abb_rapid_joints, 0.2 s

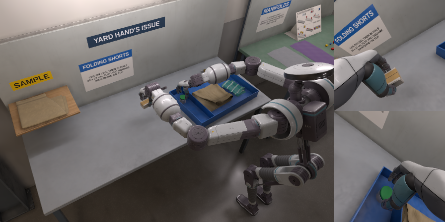R joints 114 -4 -94 70 -130 76 -99, 817 292 909, 0 0 -100, 100 -1 0, 70, tips 22 12 154, 30 103 155, 6 103 155. L joints 105 69 -69 75 81 -59 5, 832 626 1007, 1 -1 -100, -100 1 -1, 45, tips 22 -23 153, 30 -89 154, 6 -89 155. Torso joints 419. Base. Camera -302 1318 2328, 54 -42 -73, -59 -80 2
T_ROB_R: MoveAbsJ [113.6,-3.9,-94.5,70.2,-130.4,76.3,-98.7], vmax, fine, tool0;
T_ROB_R: g_MoveTo 70.5;
T_ROB_R: Set_thumb [21.6,12.3,153.7];
T_ROB_R: Set_index [30.2,103.1,154.6];
T_ROB_R: Set_middle [6.0,103.2,154.8];
T_ROB_L: MoveAbsJ [104.6,69.4,-69.0,75.0,80.7,-58.8,4.6], vmax, fine, tool0;
T_ROB_L: g_MoveTo 45.4;
T_ROB_L: Set_thumb [22.0,-22.9,153.2];
T_ROB_L: Set_index [29.9,-88.7,154.3];
T_ROB_L: Set_middle [6.1,-88.7,154.7];
Set_torso [419.4];
Set_base [0.0,0.0,0.0];

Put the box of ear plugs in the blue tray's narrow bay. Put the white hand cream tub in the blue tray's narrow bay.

T_ROB_R: MoveAbsJ [114.9,-3.6,-93.6,70.9,-129.2,77.4,-99.4], vmax, fine, tool0;
T_ROB_R: g_MoveTo 70.6;
T_ROB_R: Set_thumb [21.6,12.4,153.7];
T_ROB_R: Set_index [30.2,103.3,154.6];
T_ROB_R: Set_middle [6.0,103.5,154.8];
T_ROB_L: g_MoveTo 31.0;
T_ROB_L: Set_thumb [22.8,-30.9,152.1];
T_ROB_L: Set_index [29.9,-84.2,153.5];
T_ROB_L: Set_middle [6.2,-85.6,153.9];
